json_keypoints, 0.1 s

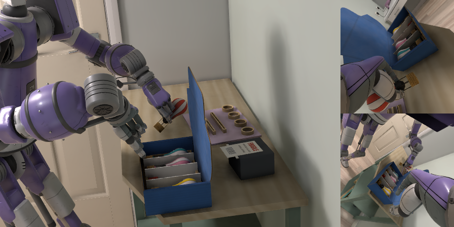R 508 -301 271, 38 17 -91, -41 91 0, 18, tips 15 24 125, 15 70 126, 6 43 74, -10 40 66. L 408 217 117, 25 33 -91, -67 74 9, 11, tips 16 -28 124, 15 -64 125, 7 -45 63, -10 -43 56. Base. Camera 928 -1326 815, -29 88 -39, 96 28 -9
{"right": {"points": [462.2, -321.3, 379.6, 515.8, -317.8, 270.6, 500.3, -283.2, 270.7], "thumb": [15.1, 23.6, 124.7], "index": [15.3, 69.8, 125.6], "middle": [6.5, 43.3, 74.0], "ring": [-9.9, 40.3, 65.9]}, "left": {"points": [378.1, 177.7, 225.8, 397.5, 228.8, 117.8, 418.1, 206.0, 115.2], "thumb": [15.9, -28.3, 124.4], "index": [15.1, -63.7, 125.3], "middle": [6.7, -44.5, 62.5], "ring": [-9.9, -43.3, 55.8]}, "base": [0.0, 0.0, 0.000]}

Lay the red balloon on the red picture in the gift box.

{"right": {"points": [462.1, -321.3, 379.6, 515.7, -317.5, 270.7, 500.3, -283.3, 270.8], "thumb": [15.2, 23.7, 124.7], "index": [15.3, 69.6, 125.5], "middle": [6.4, 42.7, 73.6]}, "left": {"points": [381.4, 137.7, 241.9, 393.4, 172.7, 127.3, 405.8, 157.1, 125.6], "thumb": [16.7, -43.7, 120.1], "index": [18.0, -49.6, 121.2], "middle": [6.7, -44.5, 62.4], "ring": [-9.9, -43.4, 55.8]}, "base": [-0.1, 0.0, 0.000]}
